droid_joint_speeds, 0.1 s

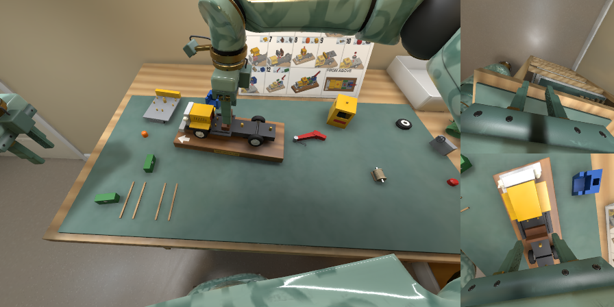R joints 111 21 -99 89 -112 104 -33, 518 -73 115, -1 -1 -100, 93 -37 0, 57. L joints 109 66 -101 102 125 -105 -29, 490 375 83, 0 1 -100, 99 -13 0, 34. Torso joints 272. Base. Head -10 55. Camera 165 -12 435, 57 -10 -82, -17 -98 0

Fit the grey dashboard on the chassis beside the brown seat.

[0.29, 0.54, 0.07, 0.38, 0.05, 0.31, 0.57, 0.48, 0.00, -0.01, 0.00, -0.01, 0.00, 0.00, 0.00, 0.69, 0.000, 0.000, 0.000, 0.00, 0.00, 0.00]
